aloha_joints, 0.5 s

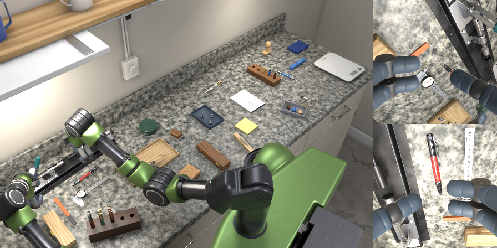R joints -10 57 70 -13 -89 -164, 776 -125 121, 0 0 -100, -98 17 0, 25, tips 0 -22 129, 12 20 130, -12 20 130. L joints -2 47 80 47 -75 145, 780 72 120, 26 -39 -88, 59 -66 47, 30, tips 0 24 130, 12 -23 131, -12 -23 131. Torso joints 509. Base. Camera -104 412 1206, 42 -58 -70, -81 -58 -1
[-0.026, 0.814, 1.404, 0.816, -1.311, 2.523, 0.24, 0.000, 0.024, 0.130, 0.012, -0.023, 0.131, -0.012, -0.023, 0.131, -0.171, 0.998, 1.224, -0.220, -1.549, -2.868, 0.20, 0.000, -0.022, 0.129, 0.012, 0.020, 0.130, -0.012, 0.020, 0.130, 0.509, 0.000, 0.000, 0.000]

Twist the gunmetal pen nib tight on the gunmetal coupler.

done
